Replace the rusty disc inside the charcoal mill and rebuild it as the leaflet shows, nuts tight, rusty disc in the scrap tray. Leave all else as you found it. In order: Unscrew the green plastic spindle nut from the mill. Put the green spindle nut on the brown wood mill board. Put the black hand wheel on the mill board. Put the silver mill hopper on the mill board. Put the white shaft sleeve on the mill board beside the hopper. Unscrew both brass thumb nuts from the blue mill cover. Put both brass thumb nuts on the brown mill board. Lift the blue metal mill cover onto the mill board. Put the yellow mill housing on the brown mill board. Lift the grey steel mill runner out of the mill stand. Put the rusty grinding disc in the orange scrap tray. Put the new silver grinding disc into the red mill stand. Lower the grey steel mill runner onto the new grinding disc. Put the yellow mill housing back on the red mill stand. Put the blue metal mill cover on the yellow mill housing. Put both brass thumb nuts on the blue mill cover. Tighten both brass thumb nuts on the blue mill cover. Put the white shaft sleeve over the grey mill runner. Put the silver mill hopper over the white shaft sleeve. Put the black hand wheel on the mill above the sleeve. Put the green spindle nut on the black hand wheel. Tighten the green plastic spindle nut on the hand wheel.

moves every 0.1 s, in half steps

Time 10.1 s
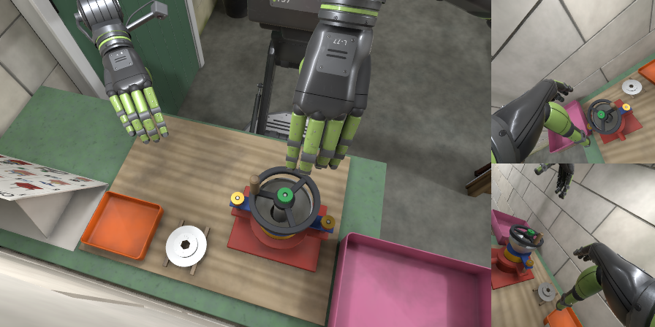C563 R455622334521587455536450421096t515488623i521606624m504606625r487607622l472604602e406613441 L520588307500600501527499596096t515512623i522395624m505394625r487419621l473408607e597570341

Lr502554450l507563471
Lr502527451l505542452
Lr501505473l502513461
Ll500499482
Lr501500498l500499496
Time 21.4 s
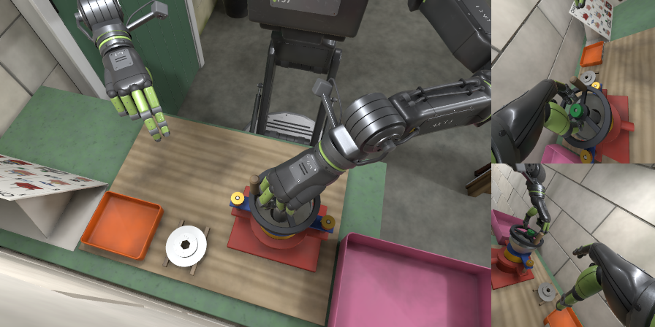C563 R455622334521587455536450421096t515488623i523606624m506606625r490540566l479539560e406614441 L517637302500600500593500537043t515482624i524425626m506424625r490460566l479461559e609603338

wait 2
Lt500495500i500506500m500505500
hold
Li500506500m500505500
Lt500496500i500506500m500505500
Li500506500m500505500
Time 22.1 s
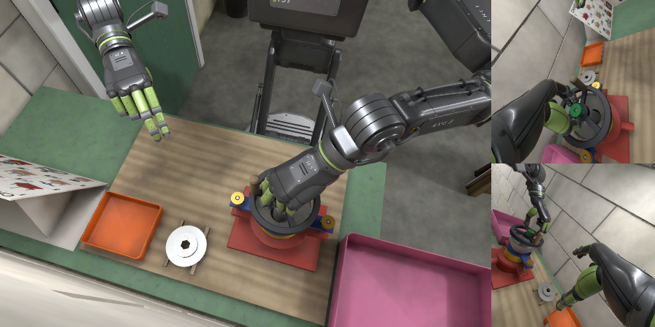C563 R455622334521587455536450421096t515488623i523606624m506606625r490540566l479539560e406614441 L517637302500600500593500537029t515476624i524433626m506431625r490460566l479461559e609603338

Lt500496500i500506500m500505500
Lt500496500i499501500m500505500
Lt500496500m500505500
Lt500499500m500505500
Lt500494498i499507498m500503498
Lt502481494i499513496m500509495r500499498l500500498
L504498502500496500500t503473490i498517494m500513493r500500497
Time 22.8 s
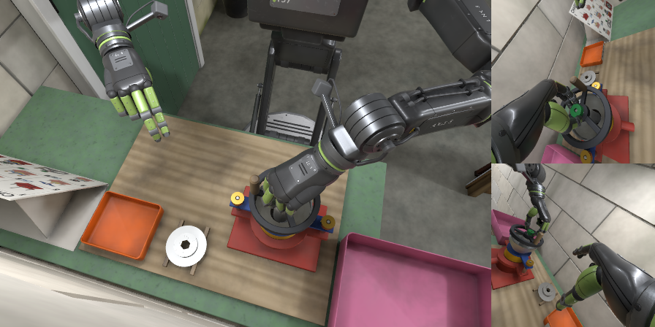C563 R455622334521587455536450421096t515488623i523606624m506606625r490540566l479539560e406614441 L517638302500600500593500537021t515472624i524435626m506437625r490460565l479461559e609603338

L504498502500484500500t503472490m500513494r500500497l501500497
L504496502500470500500i497516495r500500497
L504496502500450500500t504471489i497517494m499514494r500500497l501499498
L504498502500434500500r500500497l500500498
L504496502498434500500t508468486i497518493m499517492r500500497l500500498e482478495
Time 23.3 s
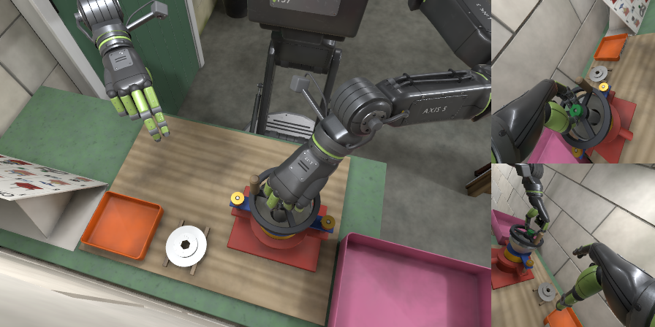C563 R455622334521587455536450421096t515488623i523606624m506606625r490540566l479539560e406614441 L517638302500600500575500566018t509470623i524438625m506437625r490460561l479460555e608601338

L504496500498438500500t511467486l500500498
L504496498500440500500t514468486m498518491r500499497l500499498
L504496500500446502500t515467486l500499498
L504496500500466500500
L502496502500488500500i496519493m501514493r499499499l500499499
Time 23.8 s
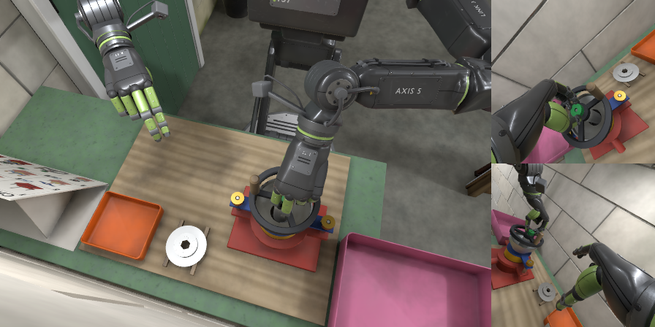C563 R456622334521587455536450421096t515488623i523606624m506606625r490540566l479539560e406613441 L518638302500600500536500593018t516471624i524436625m504440624r490459557l479459552e602598337

Lt506466485m501512495
hold
Lt502474490i498516495m500509496r500499499
Lt501491498i499506499m500503499r501500500
Lt500501500i500499500m500499500
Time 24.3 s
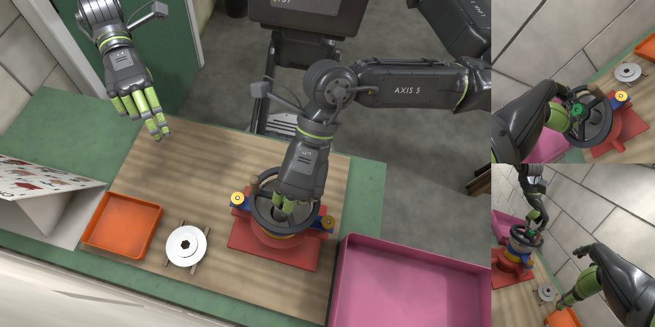C563 R456622334521587455536450421096t515488623i523606624m506606625r490540566l479539560e406613441 L518637302500600500535500594019t517472624i524435626m505440624r490458557l478458551e602598337

Lt500503500i499497500m500497500r500501500
Lt500505499i500495499m500495499
Lt499511500i500489499m501486500r499500503l501502503
Li500492499m501485500r500501504
Lt498505500i500495500m501491501r500498505l500502505
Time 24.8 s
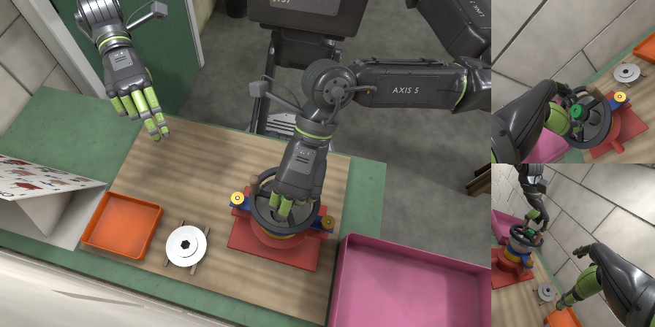C563 R455622334521587455536450421096t515488623i523606624m506606625r490540566l479539560e406613441 L517637302500600500535500594043t516483624i524425625m506425624r490460560l479460554e602598337

Lt499500500r500500505
Lm500501501r500500504
L500498506r500502503l500500502
L483498533i500501500r500500502
L470498555r500500502l501500502
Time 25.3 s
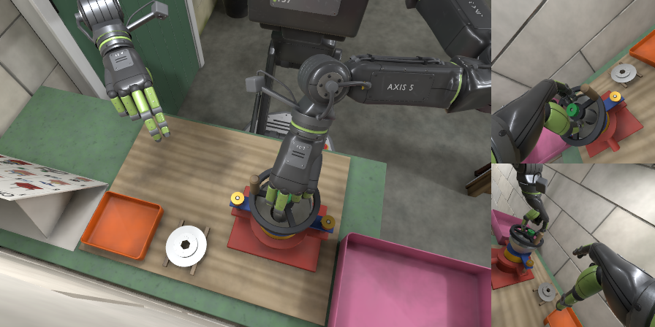C563 R456622334521587455536450421096t515488623i523606624m506606625r490540566l479539560e406613441 L514637306500600500535500594043t515482624i524425625m506423626r490460565l478461558e601598336

L499498526
L541498488
L573498473m500503499l500500501e561500513
L579500477m499507498e561498513
L536500464m500507499e514500501
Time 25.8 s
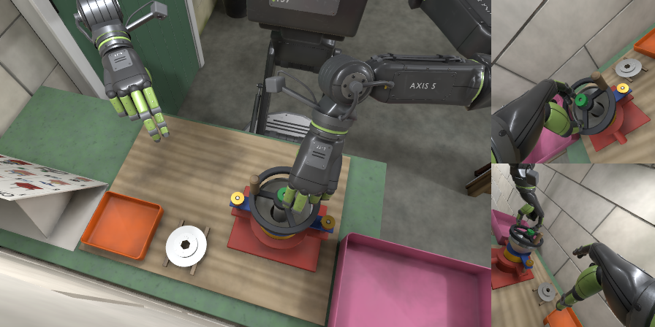C563 R456622334521587455536450421096t515488623i523606624m506606625r490540566l479539560e406613441 L525637303500600500535500594043t515482624i524423625m506426625r490460566l479461560e609598338

L480498449i498507500m500501500e462500490
L451496470i499501500m500499500e446496490
L452498504m500498500
L455498518i500499500
L459496520
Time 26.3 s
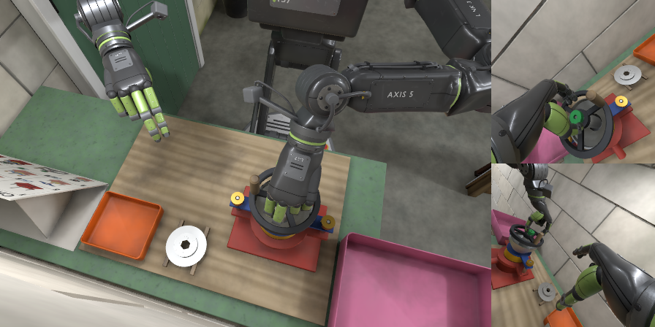C563 R455622334521587455536450421096t515488623i523606624m506606625r490540566l479539560e406614441 L513637300500600500536500593045t513485624i523425625m506425625r490460566l479461560e599597336

L478496545t504495500
L503498566
L532498535t500499500
L557498488e546500506
L575498473e561500513
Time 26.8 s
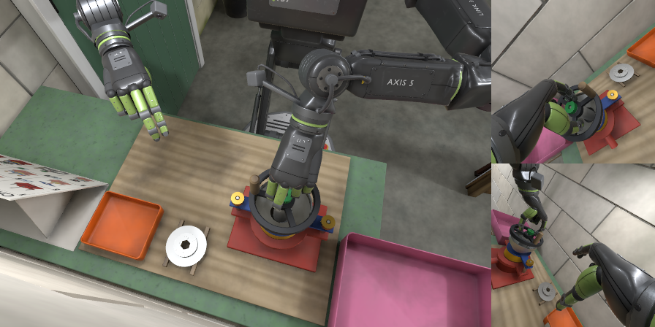C563 R455622334521587454536450421096t515488623i523606624m506606625r490540566l479539560e406613441 L518637306500600499536501593045t515481624i524424626m508419626r490460566l479461560e602598337

L577500477e559500513
L532500463m499505499e512502503
L478496449i499506499m500501500e462496492
L451498472i500502500
L452498504
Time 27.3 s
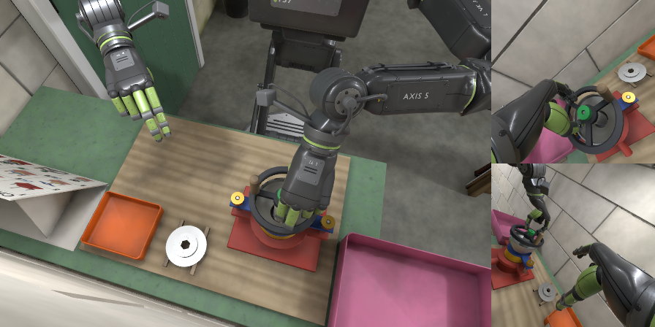C563 R456623334521587455536450421096t515488623i523606624m506606625r490540566l479539560e406614441 L518637298500600500535500594042t514482624i523426625m507425625r490460566l479461560e603597337

L455496516i500499500
L459496520
L476498545t505495500
L501498566
L534498536t501499500
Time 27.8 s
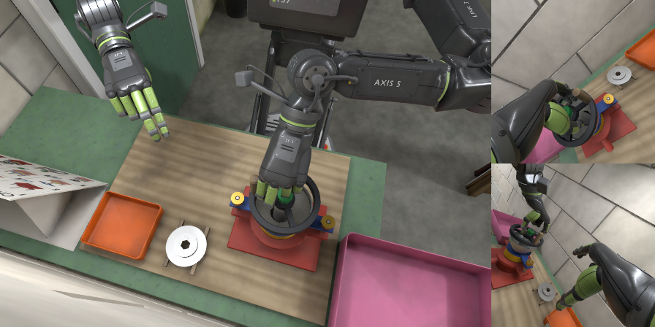C563 R455623334521587455536450421096t515488623i523606624m506606625r490540566l479539560e406614441 L512637308500600500536500593041t516481624i523425625m507425625r490460566l479461560e597597336

L558498491t499500500
L575500475t499500500e560500511
L577500477m498507499e559498513
L532500463i499506500e514498505
L476498449i499506500m499501500e458500490
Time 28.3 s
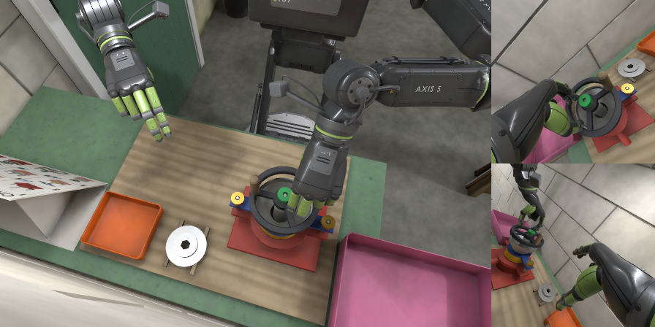C563 R456622334521587455536450421096t515488623i523606624m506606625r490540566l479539560e406613441 L524637300499600500535500594041t515481624i524425625m506426625r490460566l479461560e609598338

L451496472i500501500e443500487
L452498504m500499500e454498492
L457498516e458498494
L459496518t503498500e462494496
L476496545t505495500
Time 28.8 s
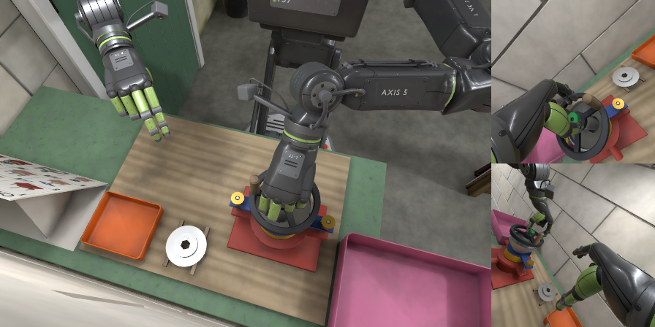C563 R455623334521587455536450421096t515488623i523606624m506606625r490540566l479539560e406614441 L512637301500600500535500594043t514483624i524425625m506425625r490460566l479461560e597597336

L501498568
L532494535t501499500
L559498489t499500500
L575498473
L577500477m498507499
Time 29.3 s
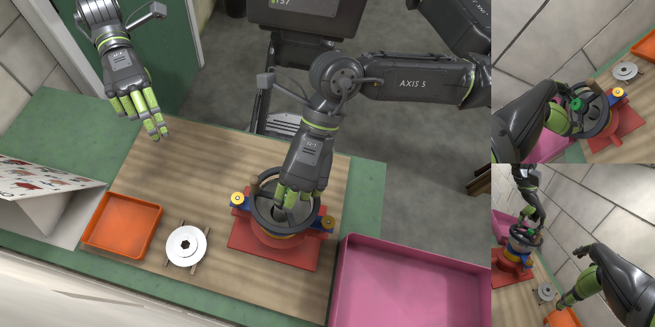C563 R455623334521587455536450421096t515488623i523606624m506606625r490540566l479539560e406614441 L522637304500600499536501593045t515481624i525419626m506423625r490460566l479461560e606598337

L532500463
L476498449i499506500m500501500e458498490
L451498472i500501500e443494487
L454500504e454496492
L457500516e458500494
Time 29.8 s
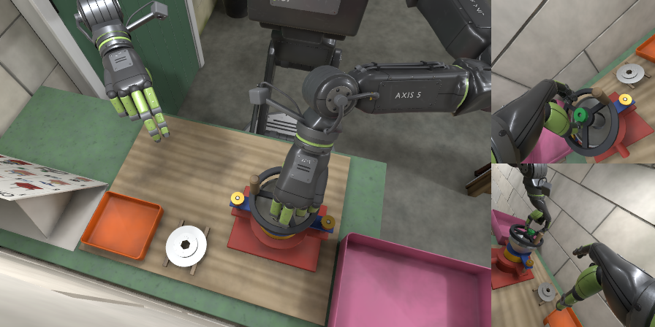C563 R455623334521587455536450421096t515488623i523606624m506606625r490540566l479539560e406613441 L516637299500600500535499594044t511485624i524425625m506425625r490460566l479461560e601597337

L459496520t503498500e460498494
Re500506496 L476496545t505495500e478496497
L501498566e502498500
L532500535t501499500e528504503
L557494488e546502506
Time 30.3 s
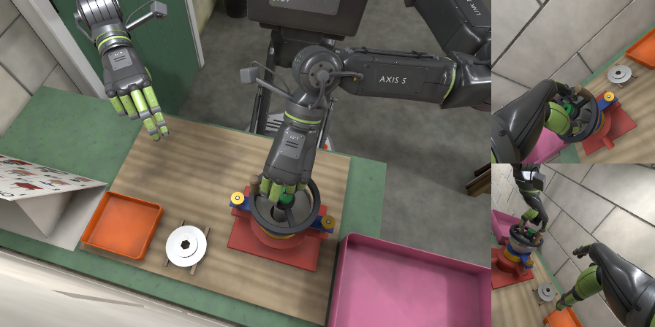C563 R455622334521587455536450421096t515488623i523606624m506606625r490540566l479539560e406613441 L514636308499600499536501593043t516481624i524425625m508421626r490460566l479461560e599597336

L575500475t499500500e560506511
L577500477e563502515
L532500463m499505499
L478496449i499506500m500501500
L451496472i500501500
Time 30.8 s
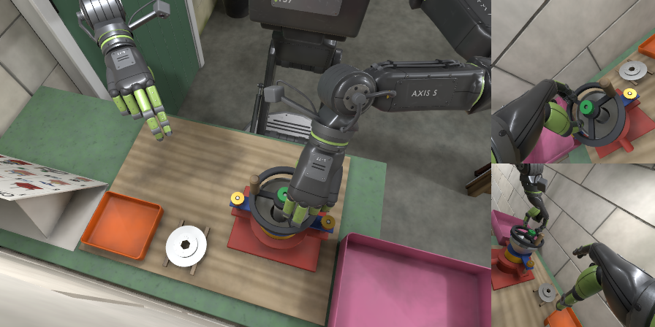C563 R456622334520587455536450421096t515488623i523606624m506606625r490540566l479539560e406614441 L521636298500600500535500594041t515481624i524425626m506426625r490460566l479461560e606598337

L452500504
L455498516
L459496520
L476496545t505495500
L501498566e502496500
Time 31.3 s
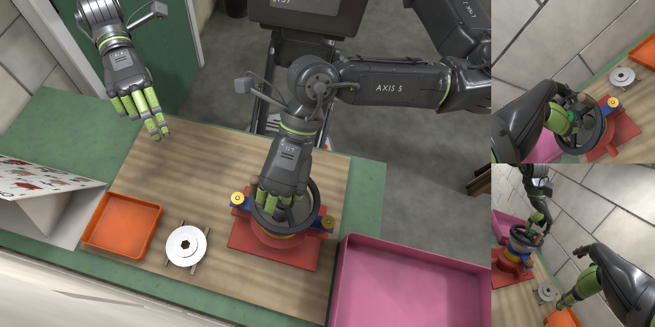C563 R455623334521587455536450421096t515488623i523606624m506606625r490540566l479539560e406614441 L511637305500600500535500594041t515481624i524425625m506425625r490460566l479461560e596598336

L534498536t501499500e530496503
L559498489e548500506
L575502473e563502513
L577502477
L532500465m499504499
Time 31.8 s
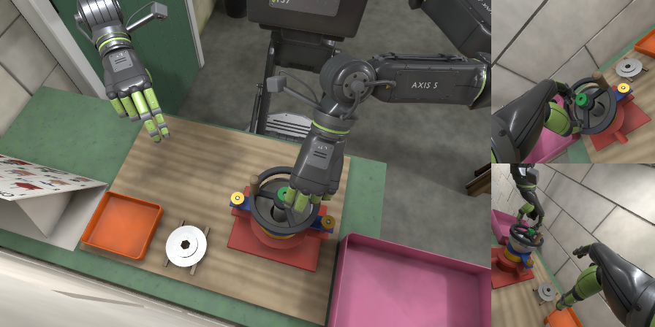C563 R456623334521587455536450421096t515488623i523606624m506606625r490540566l479539560e406614441 L525637303500600500535500594042t515481624i524423626m506425625r490460566l479461560e609597338

L476496451i499505500m500501500
L451498472
L452498504
L455498516t500501500i500499500
L463496514t503498500i500499500
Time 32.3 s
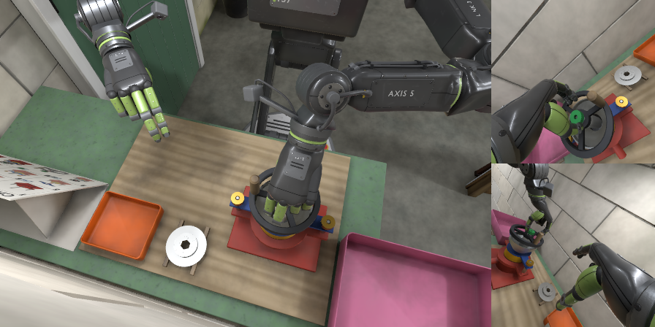C563 R455622334521587455536450421096t515488623i523606624m506606625r490540566l479539560e406614441 L514637300500600500535500594046t513486625i524425626m506425625r490460566l479461560e599597336

L497496514t504495500
L533498515
L536498512t500499500
L518498505
hold
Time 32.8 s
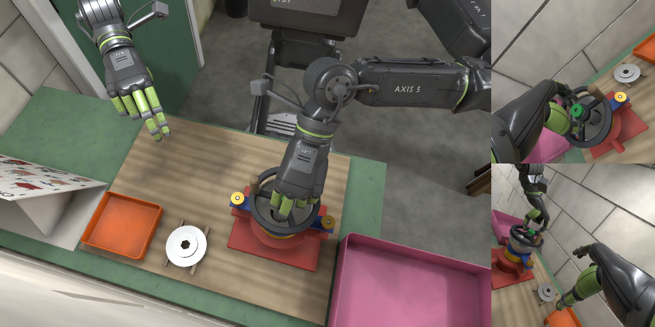C563 R456622334521587455536450421096t515488623i523606624m506606625r490540566l479539560e406614441 L517637302500600500535500594041t515481624i524425626m506425625r490460566l479461560e602598337

hold
L502498502
hold
hold
hold
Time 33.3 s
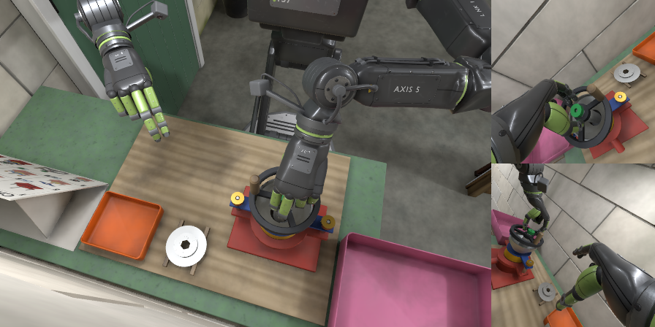C563 R455622334521587455536450421096t515488623i523606624m506606625r490540566l479539560e406614441 L517637302500600500535500594041t515481624i524425626m506425625r490460566l479461560e602598337

L481498533e478494497
L467498557e472488497
Re500502498 L497498528e496494500
L543498488
L573496473
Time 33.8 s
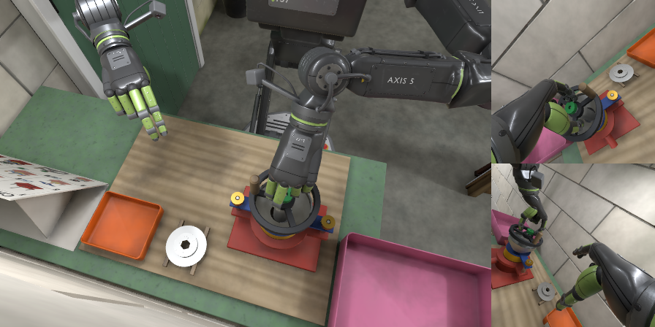C563 R454622334521587454536450421096t515488623i523606624m506606625r490540566l479539560e406613441 L517636306500600499536501593044t515481624i524424626m508419627r490460566l479461560e602597337

L579502475m498507498
L536500464i499505499m499506498
L478498449i499506499m500501500
L449498472i500501500
L452498506m500498501
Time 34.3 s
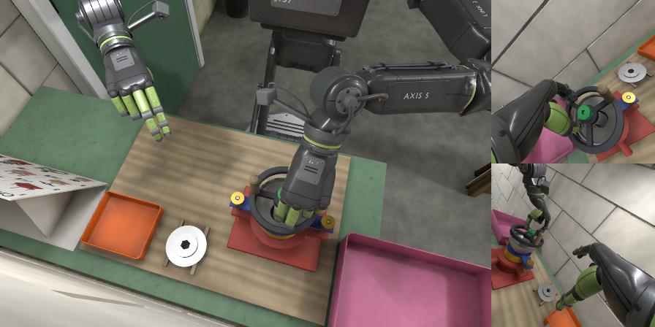C563 R456622334521587455536450421096t515488623i523606624m506606625r490540566l479539560e406613441 L518637298500600500535500594042t514482625i524425625m506426625r490460566l479461560e603598337

L457496518m500499500e458494494
L459496520e460494494
Re500502498 L476496545t505496500e478494497
L501500566t502497500e502498500
L534500536t500499500e530504503
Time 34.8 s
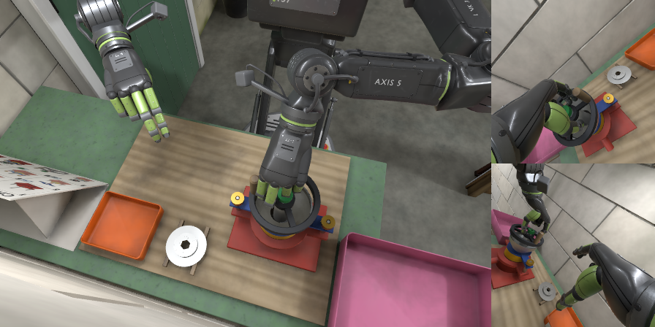C563 R455623334521587455536450421096t515488623i523606624m506606625r490540566l479539560e406613441 L512637309500600500535500593041t516481625i524425626m506425625r490460566l479461560e597597336

L557494488t499500500e548502506
Re500506496 L575500473e562504511
L577502477m498507499e559504513
L534500463m499505499e512504503
L476496449i499505500m500501500e462498492
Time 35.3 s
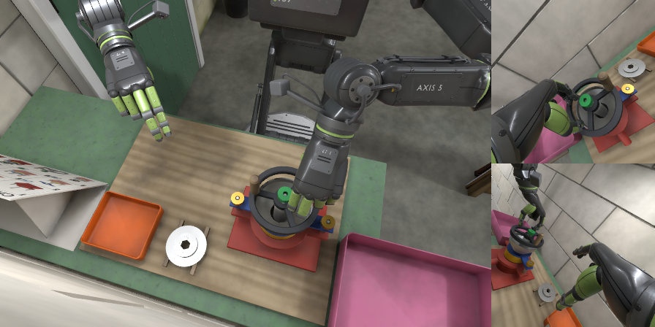C563 R456622334521587455536450421096t515488623i523606624m506606625r490540566l479539560e406613441 L524636300499600500535500594041t515481625i524424626m506426625r490460566l479461560e609597338

L451500472i499501500
L452500506
L455496516i500499500
L461496518t502498500
L480498543t502496500
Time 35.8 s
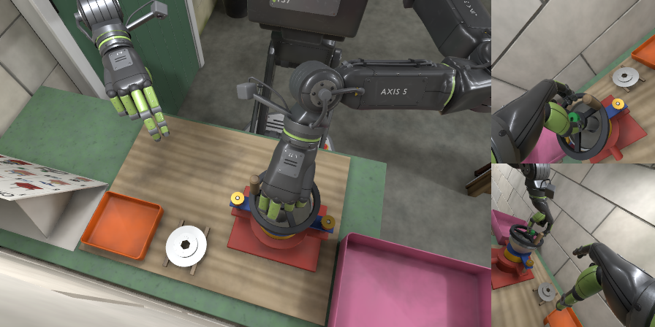C563 R455622334521587455536450421096t515488623i523606624m506606625r490540566l479539560e406614441 L512636301500600500535500594042t515482625i524425626m506425625r490460566l479461560e597597336

L503498566t501498500
L532498535
L556498490t500501500e546500506
L573500475e562500511
L575502479e559502513
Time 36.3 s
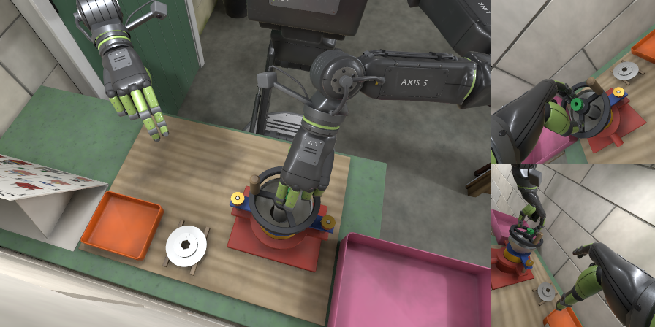C563 R455622334521587455536450421096t515488623i523606624m506606625r490540566l479539560e406613441 L522636305500600499535501594045t515482625i524420626m507424626r490460566l479461560e606597337

Re500502496 L530502463i499505499e514502503
L474496449e458500490
Re500508498 L451496472i500501500e445498486
L454498504e454498492
L457500516e458498494
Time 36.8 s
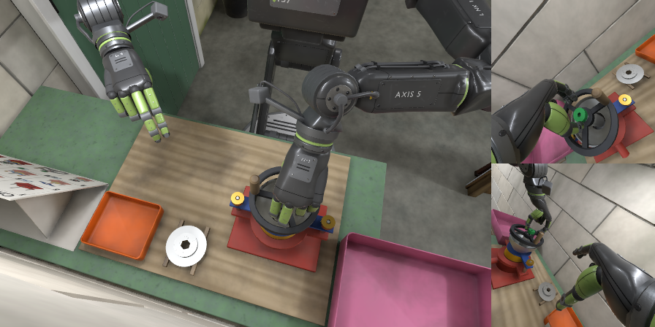C563 R455623334521587455536450421096t515488623i523606624m506606625r490540566l479539560e406613441 L516637299500600500535500594045t514485625i524425626m507425625r490460566l479461560e601597337

L465496514t501497500
L501498514
L535498516
L536498512
hold
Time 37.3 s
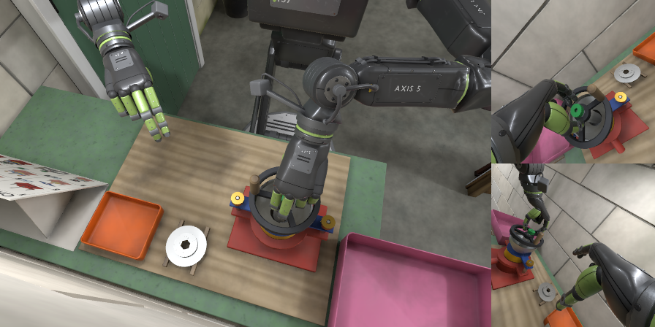C563 R456622334521587455536450421096t515488623i523606624m506606625r490540566l479539560e406614441 L518636302500600500535500594042t515482625i524425626m507425625r490460566l479461560e602597337

hold
hold
hold
hold
Lt500494500i500506500m500505500
